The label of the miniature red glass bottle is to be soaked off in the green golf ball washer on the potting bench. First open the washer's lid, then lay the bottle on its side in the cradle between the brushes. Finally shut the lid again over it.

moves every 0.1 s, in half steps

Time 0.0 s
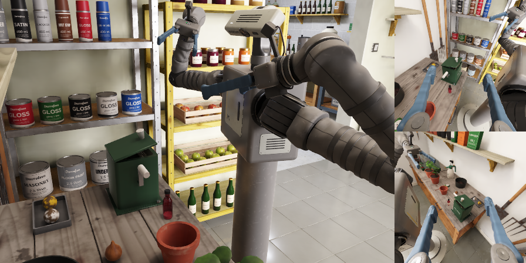C519 R481523548476543413405472512124e478567643 L517539439432537564570505571124e618575384

L500500500500500500491
L484494502499496496500
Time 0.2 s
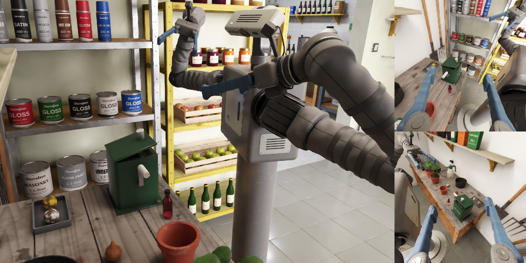C519 R481523548476543413405472512124e478567643 L517539439432537564570505571124e618575384

L456484506499490488483
L424480516498484481500
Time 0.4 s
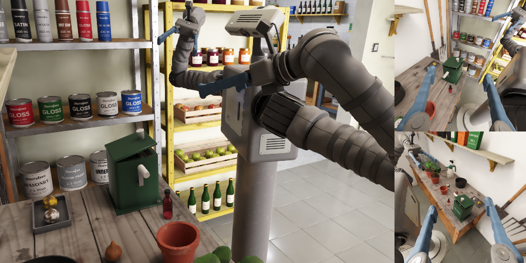C519 R481523548476543413405472512124e478567643 L513538439432540561568503573120e616572382

L398484531497480477474
L381494546497478477500
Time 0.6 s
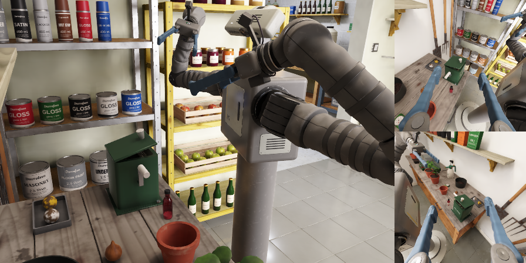C519 R481523548476543413405472513124e478567643 L505537441432545557564499577098e608564376

L376504558496478478492
L377514567497478480500
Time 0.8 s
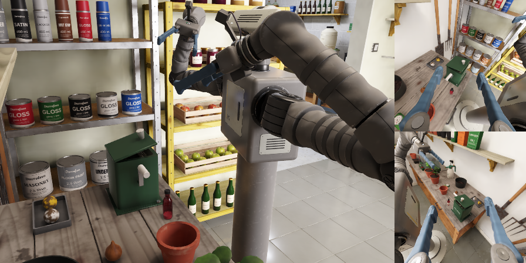C519 R481523548476543413405472513124e478567643 L495537446432551552559496581090e593556368

L379522573497478480491e249448459
L386532578498476481500
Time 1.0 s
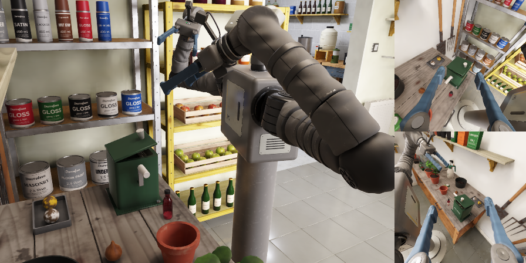C519 R481523548476543413405472513124e478567643 L485539452432555548554493584081e573552364

L392542583497476480492
L402554586497476480500
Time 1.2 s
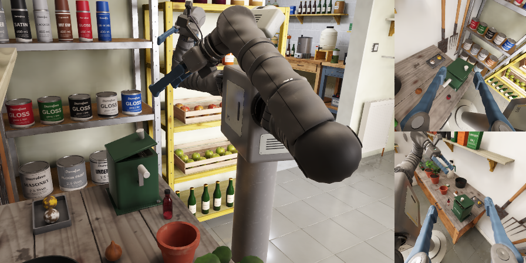C519 R481523548476543413405472513124e478567643 L476543459433560543548491587073e553548364

L409564588496476478491
L416574587496478478500
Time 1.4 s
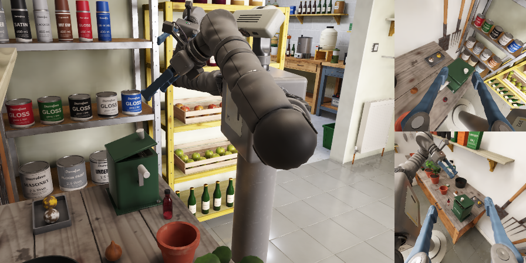C519 R481523548476543413405472513124e478567643 L469548466434564539542489590064e537544368

L424584589496478478488
L432594585496478478500
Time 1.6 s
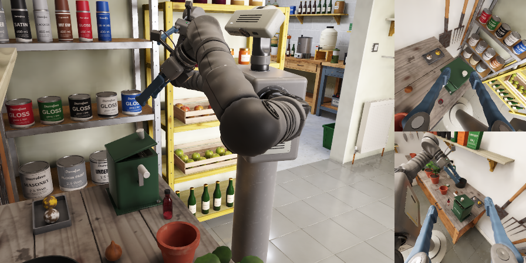C519 R481523548476543413405472513124e478567643 L463555473436569534536487592052e523541373

L439604582496476478500
L449612572495476476500
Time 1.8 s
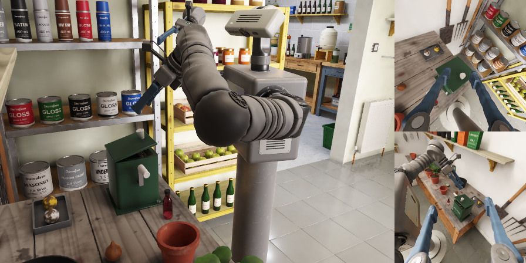C519 R481523548476543413405472513124e478567643 L458563480439573530529486595052e512540380

L461616558495478476500
L476610541496478478500
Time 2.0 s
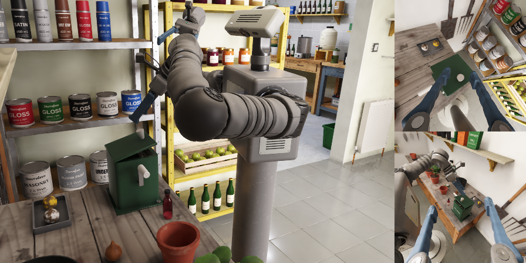C519 R481523548476543413405472513124e478567643 L454572485442578525522485596052e503540386

L491598527496478478500
L497580520497482482500
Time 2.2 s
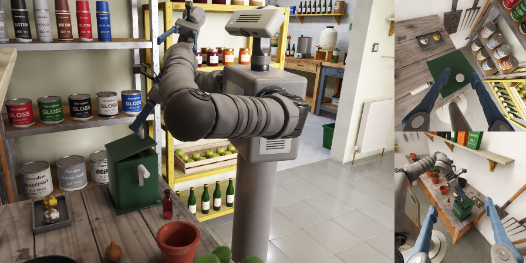C519 R481523548476543413405472513124e478567643 L454580487446581521515485598052e498542391

L501564514e474512525
L500550510
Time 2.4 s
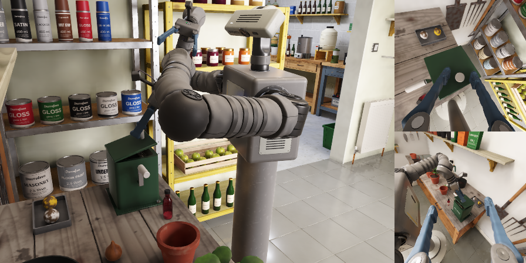C519 R481523548476543413405472513124e478567643 L454585488448583519512485598052e495543394

L499536506
L498524504
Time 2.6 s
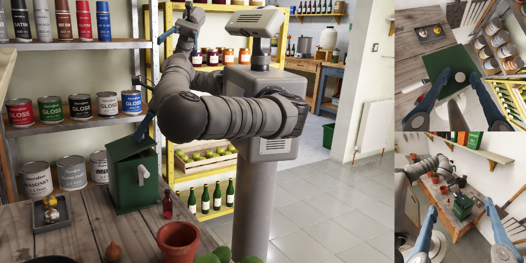C519 R481523548476543413405472512124e478567643 L454588489448583518511485598052e494544394

hold
hold
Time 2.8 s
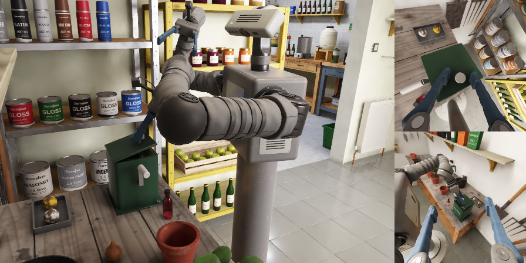C519 R481523548476543413405472512124e478567643 L453589489448583518512486598052e494545394

L500502500502500499460
L500500500502500499460
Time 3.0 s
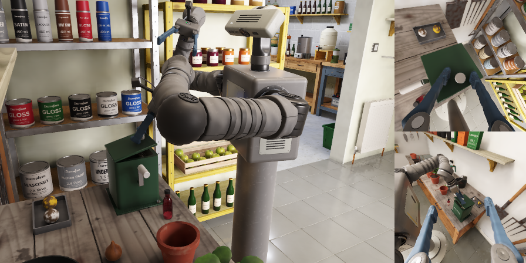C519 R481523548476543413405472512124e478567643 L453589489448583519512485598051e494545394

L500500500500500500460
L500500500500500500460
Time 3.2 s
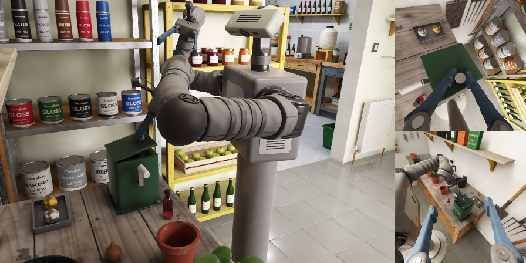C519 R481523548476543413405472512124e478567643 L453589489448583519511485598017e494545394

L500500500500500500480
hold
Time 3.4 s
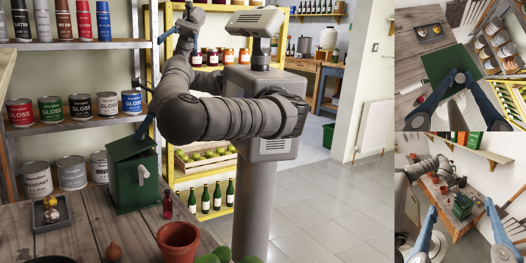C519 R481523548476543413405472512124e478567643 L453589489448583519511485598016e494545394

hold
hold
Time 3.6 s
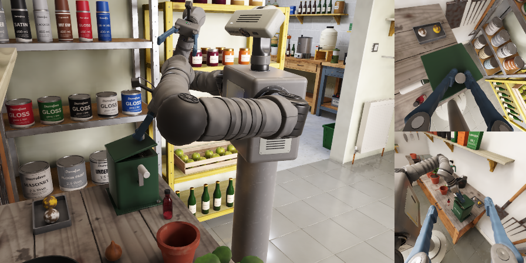C519 R481523548476543413405472512124e478567643 L453589489448583519511485598016e494545394

hold
hold
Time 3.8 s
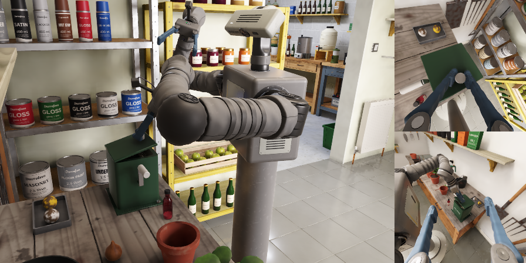C519 R481523548476543413405472512124e478567643 L453589489448583519511485598016e494545394

R489494473502508496493 L494490499506498495500
R480488445504514492487 L489480496513498490500
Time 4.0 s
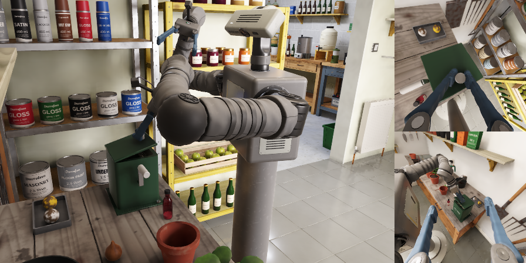C519 R480522547475544414405473514124e477566643 L453589489449584519511484598016e494545394

R473490410504520489500e451418457 L481468492519496485500
R473498387504522489481e432414431 L473460488525494486500
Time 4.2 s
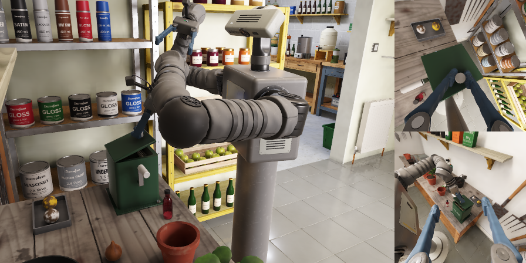C519 R478522539472546416405476519106e475559641 L452586488454586523509479597016e495546393

R476510370504522489500e421414407 L462456484529490482500
R478518360504522489494e420414393 L451452479534488479500
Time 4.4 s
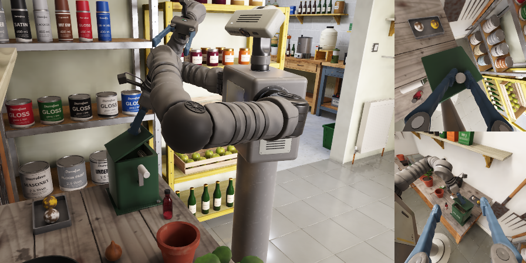C519 R476522529468548419405479525100e468552634 L449583487458586529506471595016e497548391

R483526357504522489500e424416379 L442454474536484475500
R486534354504522489493 L437460470536484472500
